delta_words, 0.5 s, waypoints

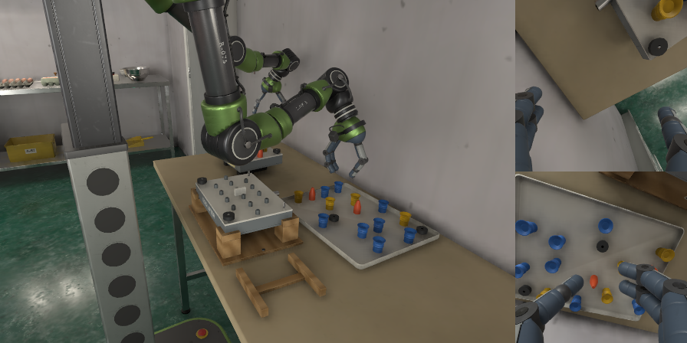R 243 363 888, -3 100 2, -76 -4 65, 39, tips 0 -29 145, 12 28 146, -12 28 146. L 62 342 1528, -1 100 0, -98 -1 18, 126, tips 0 75 145, 12 -74 147, -12 -74 147. Base. Camera 535, 0 38 92, 100 -1 0

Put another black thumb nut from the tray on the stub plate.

R left 10 down 120 away 2 tipaway 0 close 1t500500500i500500500m500500500 L right 0 B500500500
